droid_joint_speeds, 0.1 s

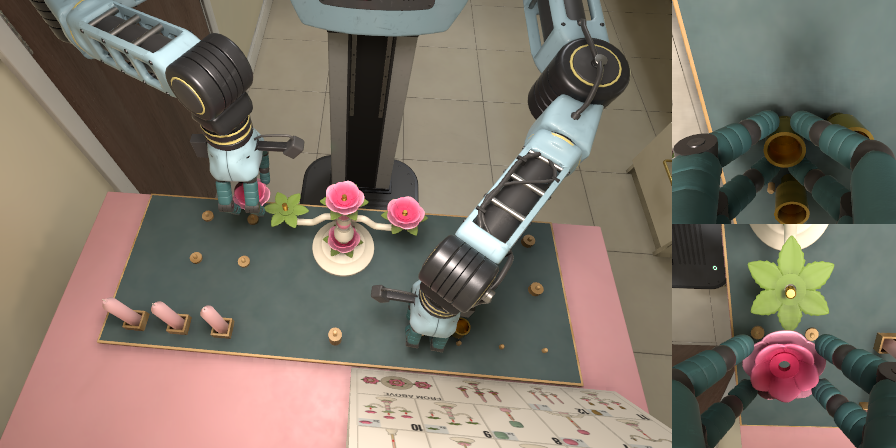R joints 87 47 -82 108 -90 96 -122, 455 -171 179, 0 0 -100, 100 4 0, 41, tips 19 -28 131, 19 29 131, -19 28 131, -19 -28 131. L joints 78 13 -88 49 82 -81 32, 598 114 45, 0 0 -100, -100 8 0, 7, tips 19 12 131, 19 -11 131, -19 -10 131, -19 11 131. Torso joints 686. Base. Camera 783 -6 696, -48 -5 -87, -9 100 -1

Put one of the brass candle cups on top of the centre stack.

[0.00, 0.00, 0.00, 0.00, 0.00, 0.00, 0.00, 0.77, 0.000, 0.000, 0.000, 0.000, 0.000, 0.000, 0.000, 0.000, 0.000, 0.000, 0.000, 0.000, 0.00, 0.00, 0.00, 0.00, 0.00, 0.00, 0.00, 1.00, 0.000, 0.000, 0.000, 0.000, 0.000, 0.000, 0.000, 0.000, 0.000, 0.000, 0.000, 0.000, 0.000, 0.000, 0.000, 0.00]
